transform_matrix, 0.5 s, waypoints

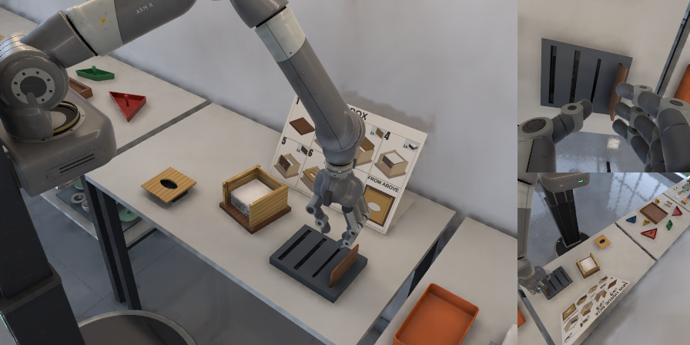R 519 -390 148, 2 -7 -100, 28 -96 8, 30, tips 0 -28 175, 30 25 178, 0 25 178, -30 25 178. Base. Camera -181 -874 974, 53 58 -62, 74 -68 0
matrix: 0.960 0.279 0.017 0.519 0.280 -0.957 -0.074 -0.390 -0.005 0.076 -0.997 0.148; gripper: 0.030; thumb: 0.000 -0.028 0.175; index: 0.030 0.025 0.178; middle: 0.000 0.025 0.178; ring: -0.030 0.025 0.178
base: 0.000 0.000 0.000

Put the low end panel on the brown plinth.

matrix: 0.991 0.135 0.011 0.520 0.136 -0.988 -0.071 -0.429 0.002 0.072 -0.997 0.110; gripper: 0.031; thumb: 0.000 -0.028 0.176; index: 0.030 0.026 0.178; middle: 0.000 0.026 0.178; ring: -0.030 0.026 0.178
base: 0.000 0.000 0.001
